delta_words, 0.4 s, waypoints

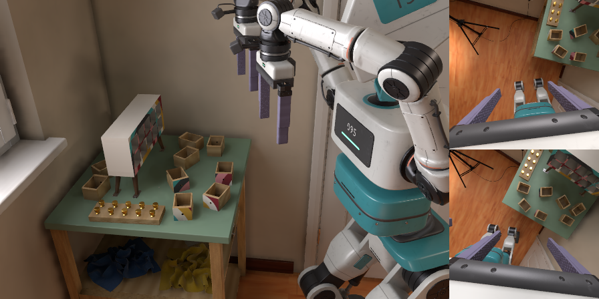R 50 451 1211, 0 100 0, -21 0 98, 128. L 98 467 932, 0 100 0, -21 0 98, 128. Base. Camera 1630, -2 49 87, 100 4 0

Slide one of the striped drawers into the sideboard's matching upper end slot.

R left 1 near 1 tipaway 0 L left 1 near 1 tipaway 0 B606503525
